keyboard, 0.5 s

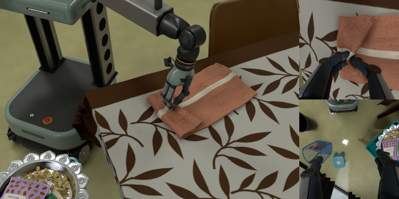R -735 680 779, 0 100 0, 92 0 -39, 126, tips 0 -75 146, 12 74 147, -12 74 147. L 42 868 803, -22 97 -14, 83 26 50, 0, tips 0 9 147, 12 -7 147, -12 -7 147. Camera 1673, -3 72 69, 100 4 0

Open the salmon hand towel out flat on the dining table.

L> a53 f1 s31 i8 l13
